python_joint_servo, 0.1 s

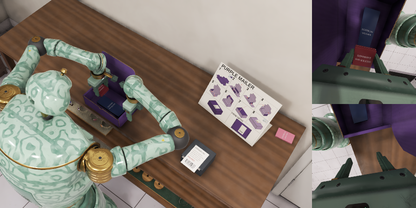R joints 93 35 -81 115 128 -121 32, 433 -121 135, 0 -1 -100, 100 -2 0, 72. L joints 97 31 -89 110 123 -110 23, 450 103 116, 0 0 -100, -100 2 0, 54. Torso joints 277. Base. Camera -224 -682 1493, 46 31 -83, 58 -81 2
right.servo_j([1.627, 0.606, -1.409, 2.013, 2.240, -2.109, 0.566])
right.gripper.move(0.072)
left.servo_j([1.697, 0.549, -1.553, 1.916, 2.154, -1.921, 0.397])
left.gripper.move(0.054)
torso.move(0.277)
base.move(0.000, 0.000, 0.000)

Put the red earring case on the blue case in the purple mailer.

right.servo_j([1.627, 0.607, -1.409, 2.015, 2.240, -2.109, 0.567])
left.servo_j([1.581, 0.544, -1.570, 1.897, 2.005, -1.862, 0.357])
left.gripper.move(0.044)
